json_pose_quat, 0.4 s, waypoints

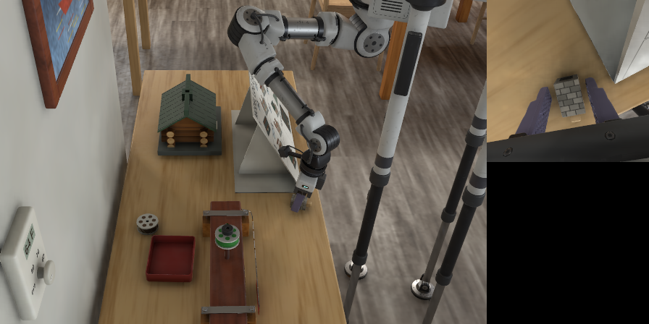R 317 377 20, 20 1 -98, 5 -100 0, 46. Base. Camera 119 1547 1094, 23 -75 -63, -95 -31 3
{"arm": {"position": [0.317, 0.377, 0.020], "rotation": [0.002, -0.994, -0.023, -0.103], "gripper": 0.046}, "base": [0.000, 0.000, 0.000]}

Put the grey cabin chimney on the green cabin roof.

{"arm": {"position": [0.318, 0.377, 0.014], "rotation": [0.004, -0.994, -0.023, -0.103]}}
